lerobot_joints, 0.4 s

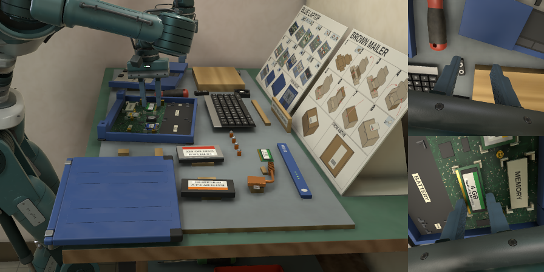R joints 76 18 -97 108 -109 88 23, 367 -26 36, 6 -7 -100, -93 36 -8, 29. L joints 101 28 -110 88 -79 75 -146, 506 123 123, 0 0 -100, 38 92 0, 44. Torso joints 419. Base. Camera 3 -1402 506, 33 87 -37, 94 -34 3
{"right_j1.pos": 76.5, "right_j2.pos": 18.4, "right_j3.pos": -96.8, "right_j4.pos": 107.9, "right_j5.pos": -109.0, "right_j6.pos": 88.0, "right_j7.pos": 22.9, "right_grip.pos": 26, "left_j1.pos": 101.2, "left_j2.pos": 27.7, "left_j3.pos": -110.3, "left_j4.pos": 87.7, "left_j5.pos": -79.2, "left_j6.pos": 75.3, "left_j7.pos": -145.6, "left_grip.pos": 40, "t1.pos": 419.0, "forward.pos": 0.0, "left.pos": 0.0, "turn_left.pos": 0.0}

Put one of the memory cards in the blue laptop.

{"right_j1.pos": 76.4, "right_j2.pos": 18.4, "right_j3.pos": -96.8, "right_j4.pos": 107.8, "right_j5.pos": -109.0, "right_j6.pos": 88.0, "right_j7.pos": 22.9, "right_grip.pos": 40, "left_j1.pos": 101.1, "left_j2.pos": 27.7, "left_j3.pos": -110.4, "left_j4.pos": 87.7, "left_j5.pos": -79.2, "left_j6.pos": 75.3, "left_j7.pos": -145.6, "left_grip.pos": 40, "t1.pos": 419.5, "forward.pos": -0.1, "left.pos": -0.2, "turn_left.pos": 0.0}
